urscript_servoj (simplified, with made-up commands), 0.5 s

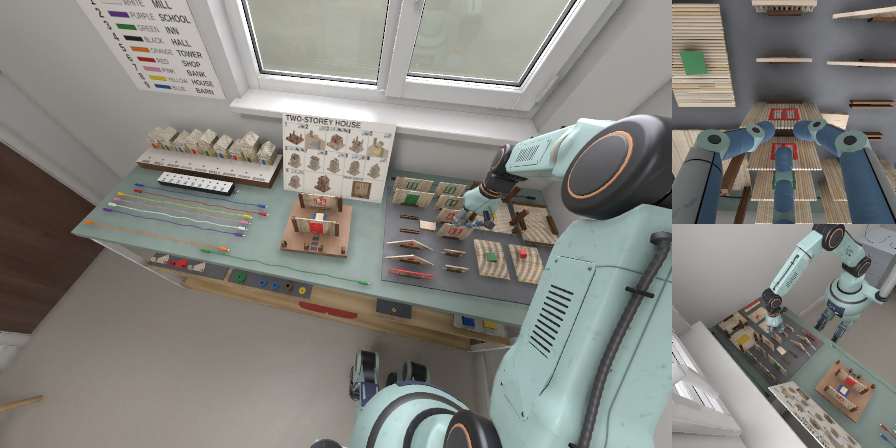R joints 11 37 87 2 47 -74, 532 -105 859, 0 0 -100, 47 88 0, 23, tips 0 -19 146, 17 10 147, -17 9 147. Torso joints 244. Base. Camera 42 224 1478, 53 11 -84, 21 -98 0
servoj([0.1876, 0.6458, 1.5186, 0.0401, 0.8160, -1.2961])
rq_move(215)
set_thumb([0.000, -0.019, 0.146])
set_index([0.017, 0.010, 0.147])
set_middle([-0.017, 0.009, 0.147])
set_torso([0.244])
set_base([0.000, 0.000, 0.0000])

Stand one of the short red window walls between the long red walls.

servoj([0.1857, 0.7074, 1.5362, 0.0430, 0.7372, -1.2981])
rq_move(214)
set_thumb([0.000, -0.020, 0.147])
set_middle([-0.017, 0.010, 0.146])
